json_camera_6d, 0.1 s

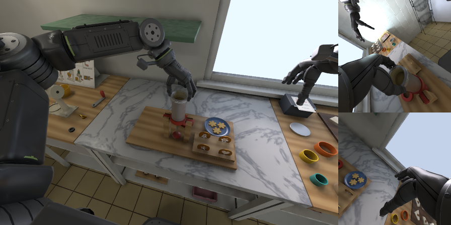R 345 -62 367, 0 70 72, 25 -69 68, 81, tips 13 -10 103, 18 89 104, 3 90 105, -11 90 102, -24 88 86. L 36 -60 461, 1 69 72, -95 -22 22, 54, tips 14 -7 104, 20 -74 105, 5 -74 105, -8 -34 48, -18 -35 43. Base. Head 14 46. Camera 1359, 0 -70 -72
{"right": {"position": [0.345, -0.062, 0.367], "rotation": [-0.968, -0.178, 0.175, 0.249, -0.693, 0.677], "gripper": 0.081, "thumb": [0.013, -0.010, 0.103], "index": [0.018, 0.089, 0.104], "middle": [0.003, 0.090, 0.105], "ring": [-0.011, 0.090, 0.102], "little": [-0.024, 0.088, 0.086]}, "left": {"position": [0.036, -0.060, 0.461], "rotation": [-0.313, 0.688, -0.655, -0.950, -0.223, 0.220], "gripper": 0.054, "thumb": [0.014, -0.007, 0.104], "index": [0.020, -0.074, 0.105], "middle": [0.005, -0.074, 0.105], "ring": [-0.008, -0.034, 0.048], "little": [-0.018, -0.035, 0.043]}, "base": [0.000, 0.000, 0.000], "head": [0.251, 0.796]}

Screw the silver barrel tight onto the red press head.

{"right": {"position": [0.345, -0.062, 0.367], "rotation": [-0.968, -0.179, 0.174, 0.249, -0.692, 0.677], "gripper": 0.081, "thumb": [0.013, -0.010, 0.103], "index": [0.018, 0.089, 0.104], "middle": [0.003, 0.090, 0.105], "ring": [-0.011, 0.090, 0.102], "little": [-0.024, 0.088, 0.086]}, "left": {"position": [0.036, -0.060, 0.460], "rotation": [-0.556, 0.597, -0.579, -0.831, -0.394, 0.392], "gripper": 0.039, "thumb": [0.014, -0.018, 0.103], "index": [0.019, -0.068, 0.105], "middle": [0.005, -0.068, 0.104], "ring": [-0.008, -0.034, 0.049], "little": [-0.018, -0.034, 0.044]}, "base": [0.000, 0.000, 0.000], "head": [0.250, 0.796]}
